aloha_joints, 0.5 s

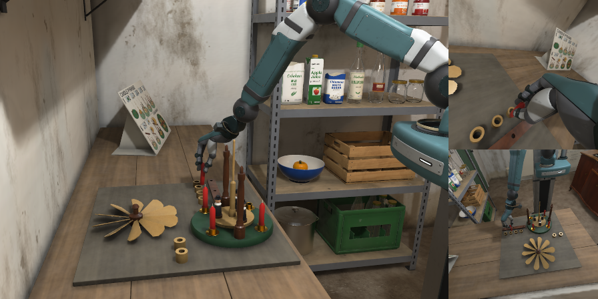R joints 35 54 95 -9 24, 602 -342 100, 21 15 -97, 60 -80 1, 8, tips 15 34 124, 24 55 126, 6 59 125. Torso joints 712. Camera 608 848 521, -6 -96 -29, -100 5 2
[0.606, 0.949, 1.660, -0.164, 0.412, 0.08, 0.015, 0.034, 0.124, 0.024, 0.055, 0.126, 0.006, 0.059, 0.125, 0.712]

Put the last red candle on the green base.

[0.548, 0.751, 2.091, -0.392, 0.372, 0.00, 0.015, 0.037, 0.124, 0.024, 0.053, 0.125, 0.006, 0.058, 0.125, 0.712]
